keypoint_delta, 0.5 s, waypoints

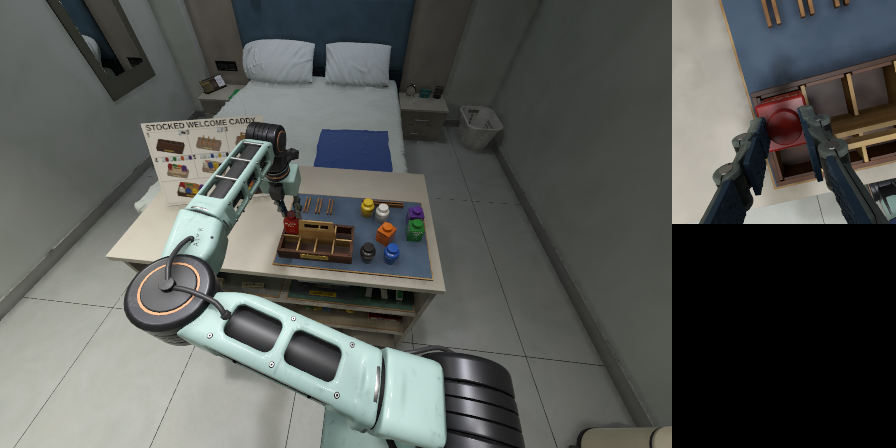R -141 560 524, 2 98 18, 99 0 -11, 30. Base. Camera 1479, 0 76 64, 100 0 0

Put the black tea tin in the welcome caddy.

R500512500529500497470500503 B500500500
